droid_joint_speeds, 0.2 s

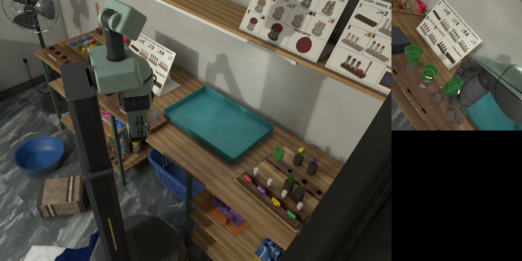R joints -82 23 115 -22 -106 25, 216 548 213, -1 0 -100, 71 70 -1, 51, tips 20 21 149, 30 91 150, 7 92 149, -14 52 67. Torso joints 663. Base. Camera -116 -1086 1400, 28 68 -68, 93 -36 3

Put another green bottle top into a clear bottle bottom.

[-0.02, -0.19, -0.10, -0.01, 0.28, 0.05, 0.68, 0.000, 0.000, 0.000, 0.000, 0.000, 0.000, 0.000, 0.000, 0.000, 0.000, 0.000, 0.000, 0.000, 0.000, 0.000, 0.00]
